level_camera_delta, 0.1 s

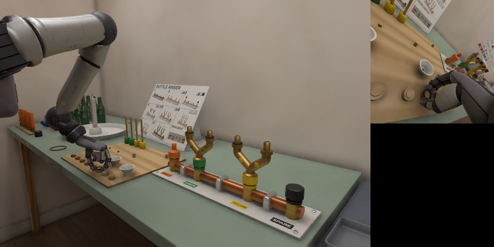R -288 301 774, 3 100 1, 99 -3 12, 19, tips 13 23 105, 20 55 105, 5 54 106, -8 34 52. Base. Camera 318, 0 20 98, 100 1 0

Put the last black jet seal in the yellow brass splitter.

R500497500500500500485t501506499i500498500m500496498r500501498 B500500500
